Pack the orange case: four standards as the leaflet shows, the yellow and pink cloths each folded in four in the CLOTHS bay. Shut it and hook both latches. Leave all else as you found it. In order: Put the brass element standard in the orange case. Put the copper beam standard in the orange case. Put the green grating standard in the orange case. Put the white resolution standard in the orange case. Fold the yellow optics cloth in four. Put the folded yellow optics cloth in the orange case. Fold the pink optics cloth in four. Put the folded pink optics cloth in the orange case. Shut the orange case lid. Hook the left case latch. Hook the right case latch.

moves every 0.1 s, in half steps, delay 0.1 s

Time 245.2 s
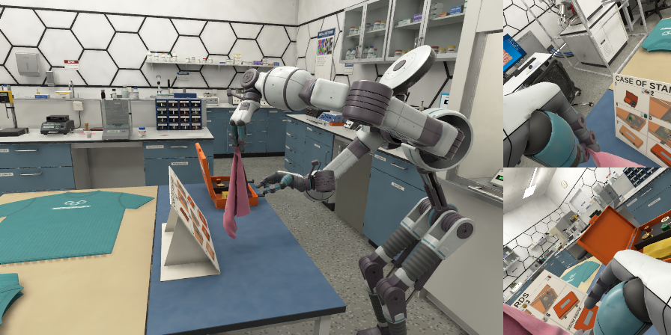C516 R515609560415525454452497588020t522530653i522586655m509554593e589643662 L489561533499600500519500598000t514442650i532443653m509444579e581514486

R499496492496524503500e530526425 L490500516500462498500e487452566
R499496494496522503500e533526433 L492498513500466500500e488460560
R499498496496518503500e525518446 L493498511500472500500e493468549
R499498496498512502500e521514461 L497500507500480500500e495476537
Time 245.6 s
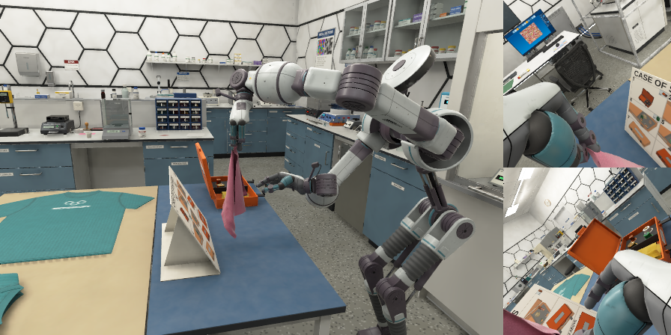C516 R514607559407522470469499595020t522530653i522586655m509554593e595648646 L487561537499600500489500599000t513442650i532444653m509444579e578503501

R500500498498508502500e520514471 L497500505498488500500
L498500502
L500500502500498500500
hold
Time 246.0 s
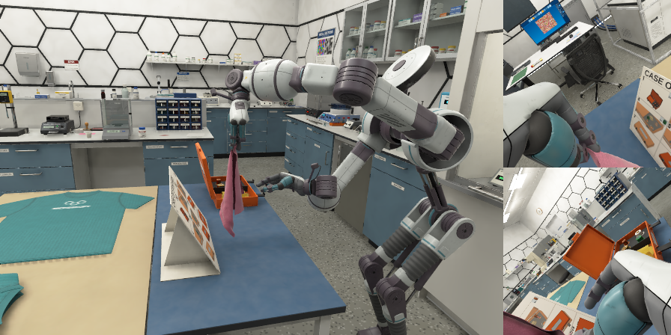C516 R514607559406521474473500596020t522530653i522586655m509554593e598650642 L487561537499600499482501598000t513442650i532444653m509444579e578502504

hold
hold
hold
hold
